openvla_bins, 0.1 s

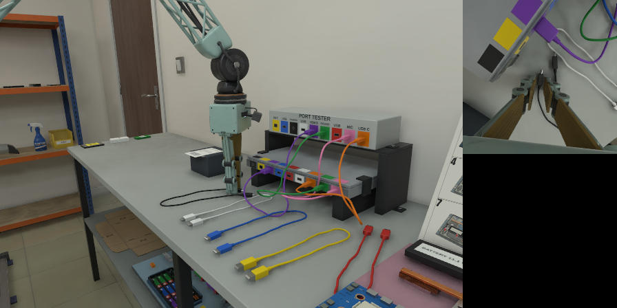R 7 90 938, 4 97 25, -37 25 -89, 19. Camera 343, -4 -97 -25

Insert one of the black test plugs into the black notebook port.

128 128 128 128 128 128 0
